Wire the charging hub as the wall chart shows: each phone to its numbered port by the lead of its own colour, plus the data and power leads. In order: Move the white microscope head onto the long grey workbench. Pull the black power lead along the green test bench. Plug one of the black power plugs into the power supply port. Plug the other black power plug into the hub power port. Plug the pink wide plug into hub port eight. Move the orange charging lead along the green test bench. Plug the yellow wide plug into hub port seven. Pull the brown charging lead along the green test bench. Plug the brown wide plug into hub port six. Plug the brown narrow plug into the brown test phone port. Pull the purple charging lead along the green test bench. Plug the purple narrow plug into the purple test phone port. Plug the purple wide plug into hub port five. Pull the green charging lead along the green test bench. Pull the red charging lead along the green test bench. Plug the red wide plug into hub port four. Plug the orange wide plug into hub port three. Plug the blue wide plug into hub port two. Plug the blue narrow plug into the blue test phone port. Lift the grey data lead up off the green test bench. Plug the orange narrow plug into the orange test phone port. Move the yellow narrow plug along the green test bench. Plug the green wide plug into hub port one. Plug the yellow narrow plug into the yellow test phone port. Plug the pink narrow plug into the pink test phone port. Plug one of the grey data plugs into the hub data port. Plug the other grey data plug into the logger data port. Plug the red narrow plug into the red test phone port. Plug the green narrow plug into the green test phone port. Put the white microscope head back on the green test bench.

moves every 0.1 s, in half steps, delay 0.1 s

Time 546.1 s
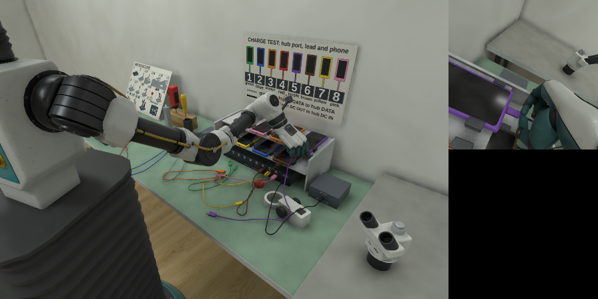C532 R561638457515598514569500428000t516537606i519552608m507544567r490541560l478540555e478600414

hold
Rt502512493i502488492m500500499
Rt503513492i503487491r500500499l501501499
R506494508
R502494503t503509495i502492494m500500501r500499501l501500501
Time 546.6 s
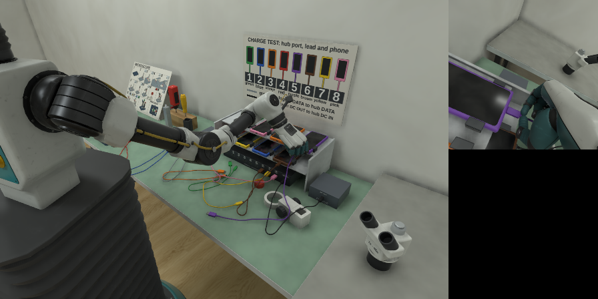C532 R561637458515598514569500427000t516538606i519552608m507544567r490542559l479541553e478600415

R498496497500500500500t502501499i500502497m500499503r500498503l501499504
R496496498t501495500i499509499m500498505r500498504l500499503
R496494498t501494501i499510500r500498504
R496490498t501493501m500500502r500500502l500500502
R494486494t501491500i499506500m500501502r500500502
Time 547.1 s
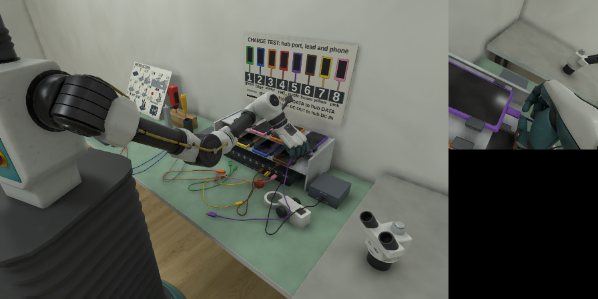C532 R561637458515598514569500428003t517533606i518561607m507542571r490539564l478540557e478601414

R478482486500494500500t500494501i499505500m499502503l500500502
R460482476502484499500t500497500r500501502
R445496467502474496500
R433514465504466495500t500501499
R431524464505464497500l501499501
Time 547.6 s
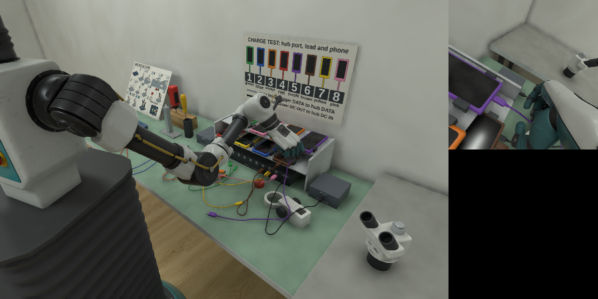C532 R552636452515597517579499438014t518527607i517567608m506544574r490540566l478540559e476610403

R432528466506464498500
R433530468504464499500
R430530467504462499500
R430528467506462498500
R432528466506464498500
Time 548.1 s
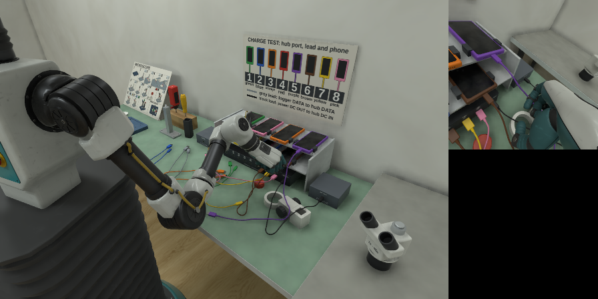C532 R534644443509596526595500469013t517527606i517567608m506544574r490540566l479539560e467622375

R435526467504464499500
R433524468506464501500
R431518469506464501500
R432516471506464501500
R442510474506468501500
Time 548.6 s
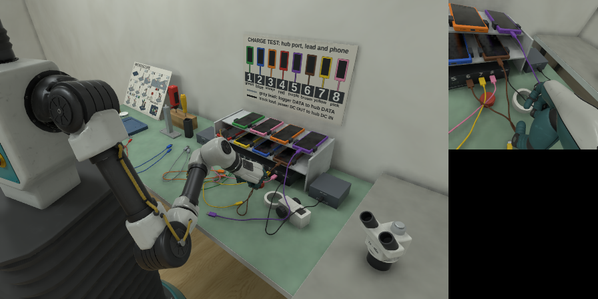C532 R515651435500595532600500502013t517527606i517567608m506544574r490540566l479539560e461621347

R455504479503476501500
R476500489501486502500
R492500498
hold
hold
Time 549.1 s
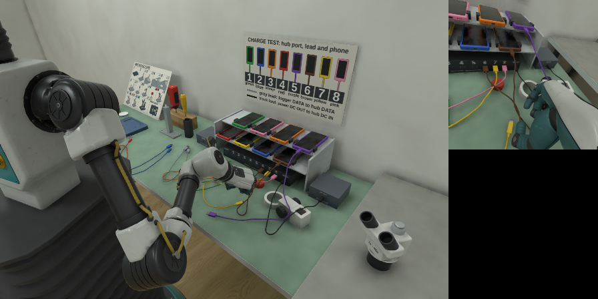C532 R508652431494594534599500517013t517527606i517567608m506544574r490540566l479539560e461615333

hold
hold
R499498503
R501500504
R501500504
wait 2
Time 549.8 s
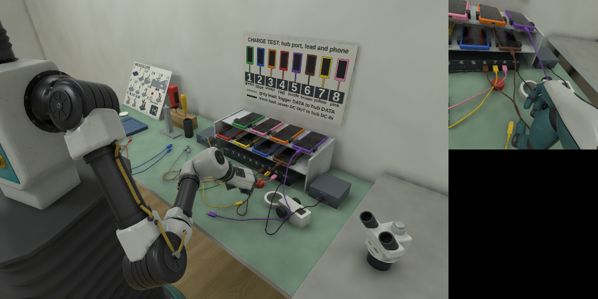C532 R508652431494594533599500517013t517527606i517567608m506544574r490540566l479539560e461616334

hold
B498497504
B495491513
B491485524
B488478533
B485473540
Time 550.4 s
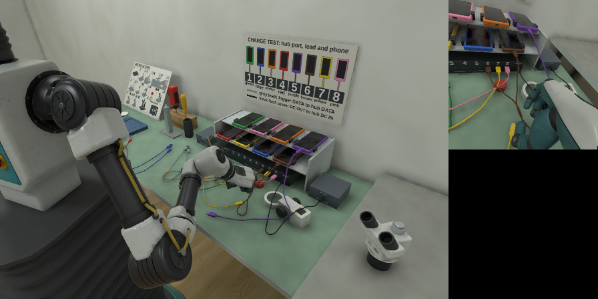C532 R508652433493594533598500520013t517527606i517567608m506544574r490540566l479539560e466615333

B482469546
B481466550
B481465552
B482467550
B483469546
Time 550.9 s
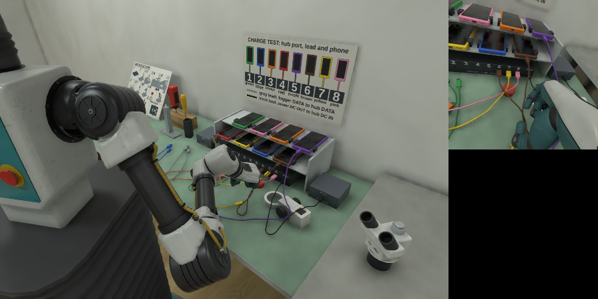C532 R511652438487594532593500537013t517527606i517567608m506544574r490540566l479539560e486615333

B485474539
B488479532
B492486522
B496492512
hold
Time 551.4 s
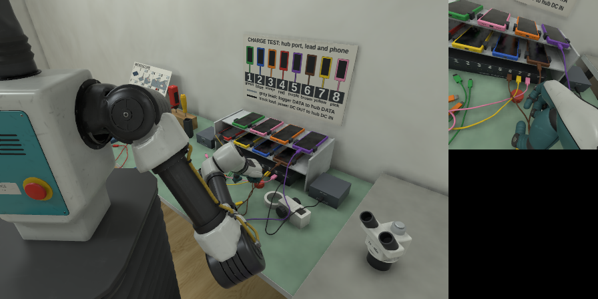C532 R512652443483594530587500549013t517527606i517567608m506544574r490540566l479539560e500616336

hold
hold
hold
hold
R491504487501492502500
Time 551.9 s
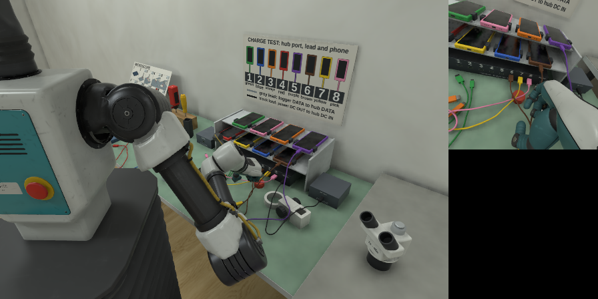C532 R512652444483594529587500550013t517527606i517567608m506544574r490540566l479539560e502616336

R481510472503484501500
R472512458504476502500
R465512451505470504500
R461514449505468504500
R461514452505468504500
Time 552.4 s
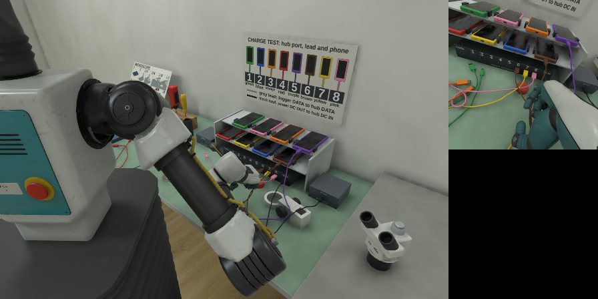C532 R507655435477593528577500564013t517527606i517567608m506544574r490540566l479539560e509605326

R462514453503468505500
R462514453503468505500
R460518454503468505500
R461522456502468506500
R470526465501474504500
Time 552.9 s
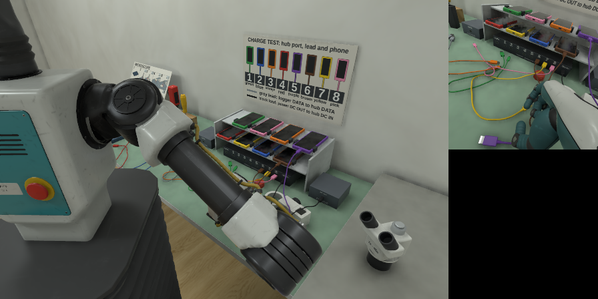C532 R496660421465591523555500584013t517527606i517567608m506544574r490540566l479539560e517588317

R478528478501482502500
R486516493
hold
R498500501
hold
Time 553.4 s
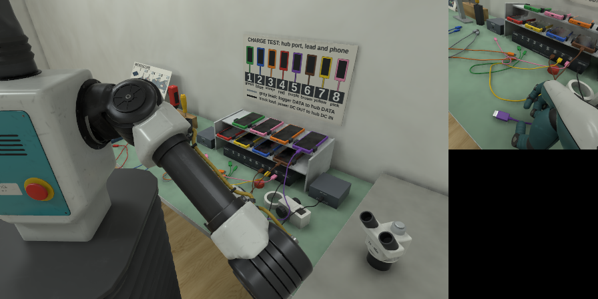C532 R491665415461590519543500590013t517527606i517567608m506544574r490540566l479539560e513590312

R497500502
R483508511500496500500
R467516519500492500500
R461524521500492500500
R469532516498492501500
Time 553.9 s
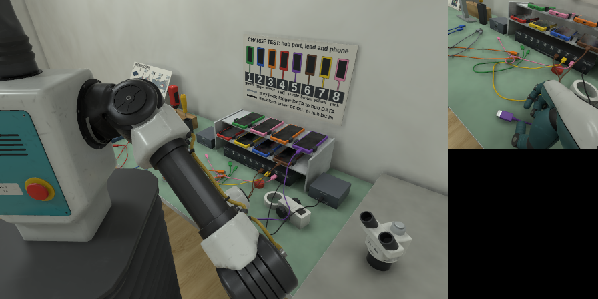C532 R489667417460590518540500592013t517527606i517567608m506544574r490540566l479539560e505597311

R481536511
R492528506
R497518502
hold
hold
